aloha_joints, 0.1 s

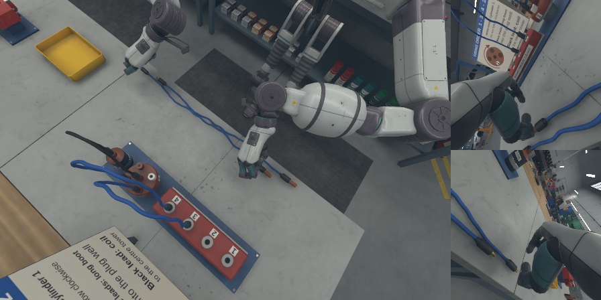R joints 102 59 -92 113 31 -85 53, 730 -370 51, -1 -53 -85, 100 -4 1, 13, tips 25 34 133, 26 82 135, 9 54 92. L joints 91 45 -78 110 22 -97 52, 760 249 58, 5 53 -84, -100 -4 -8, 17, tips 24 -32 134, 25 -84 135, 9 -54 92. Torso joints 464. Base. Camera 994 231 719, -31 -16 -94, -64 77 8
[1.592, 0.779, -1.359, 1.915, 0.379, -1.701, 0.906, 0.14, 0.024, -0.032, 0.134, 0.025, -0.084, 0.135, 0.009, -0.054, 0.092, 1.787, 1.024, -1.610, 1.966, 0.538, -1.489, 0.922, 0.11, 0.025, 0.034, 0.133, 0.026, 0.082, 0.135, 0.009, 0.054, 0.092, 0.464, 0.000, 0.000, 0.000]

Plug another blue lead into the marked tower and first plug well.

[1.595, 0.809, -1.383, 1.939, 0.397, -1.692, 0.821, 0.14, 0.024, -0.031, 0.133, 0.025, -0.084, 0.135, 0.009, -0.054, 0.092, 1.789, 1.019, -1.628, 1.979, 0.517, -1.529, 0.898, 0.11, 0.024, 0.035, 0.133, 0.026, 0.081, 0.135, 0.009, 0.054, 0.093, 0.464, 0.000, 0.000, 0.000]
